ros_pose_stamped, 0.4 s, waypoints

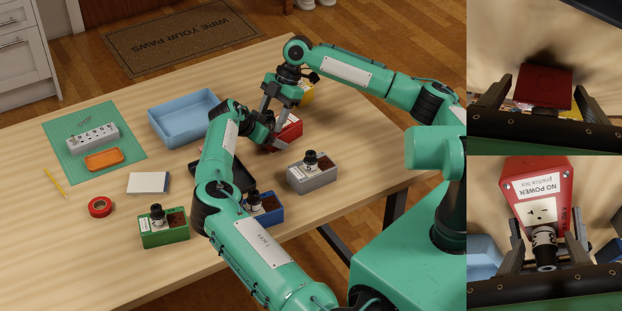R 733 -210 73, 2 49 -87, -100 4 0, 60. L 728 -208 24, -3 -69 -72, 100 -4 0, 95. Base. Camera -294 754 1242, 57 -46 -67, -66 -75 -5
right_pose: {position: {x: 0.7331, y: -0.2102, z: 0.0727}, orientation: {x: -0.668, y: 0.699, z: 0.177, w: 0.183}}
right_gripper: {position: 0.0598}
left_pose: {position: {x: 0.7281, y: -0.2079, z: 0.0243}, orientation: {x: 0.670, y: 0.642, z: -0.270, w: 0.256}}
left_gripper: {position: 0.0949}
base: {forward: 0.0000, left: 0.0000, turn_left: 0.000}

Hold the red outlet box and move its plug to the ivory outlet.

right_pose: {position: {x: 0.7331, y: -0.2093, z: 0.0717}, orientation: {x: -0.668, y: 0.699, z: 0.177, w: 0.183}}
left_pose: {position: {x: 0.7281, y: -0.2092, z: 0.0229}, orientation: {x: 0.669, y: 0.642, z: -0.272, w: 0.257}}
base: {forward: -0.0001, left: 0.0000, turn_left: 0.000}
